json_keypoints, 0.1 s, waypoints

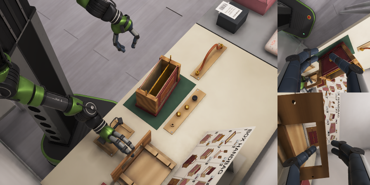R 412 -284 887, 89 -45 4, -4 2 100, 38, tips 0 -28 146, 12 27 146, -12 27 146. L 294 161 954, 21 -20 -96, 91 40 12, 28, tips 0 23 145, 12 -22 146, -12 -22 146. Base. Camera 587 -662 2039, -15 48 -86, 97 23 -4
{"right": {"points": [304.6, -229.5, 881.7, 412.7, -284.1, 858.0, 410.5, -282.9, 916.0], "thumb": [0.0, -28.0, 145.7], "index": [11.5, 27.2, 146.5], "middle": [-11.5, 27.0, 146.4]}, "left": {"points": [268.3, 184.4, 1069.2, 315.7, 170.4, 957.2, 272.2, 151.2, 951.4], "thumb": [0.0, 23.1, 144.9], "index": [11.5, -21.9, 146.3], "middle": [-11.5, -22.0, 146.5]}, "base": [0.0, 0.0, 0.000]}

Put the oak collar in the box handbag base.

{"right": {"points": [306.1, -230.0, 882.2, 414.3, -284.6, 858.4, 412.0, -283.5, 916.4], "thumb": [0.0, -28.1, 145.7], "index": [11.5, 27.4, 147.1], "middle": [-11.5, 27.3, 147.1]}, "left": {"points": [269.1, 184.4, 1069.1, 316.2, 170.4, 957.1, 272.5, 151.6, 951.3], "thumb": [0.0, 22.3, 144.8], "index": [11.5, -21.6, 146.2], "middle": [-11.5, -22.3, 146.4]}, "base": [0.1, 0.0, 0.001]}
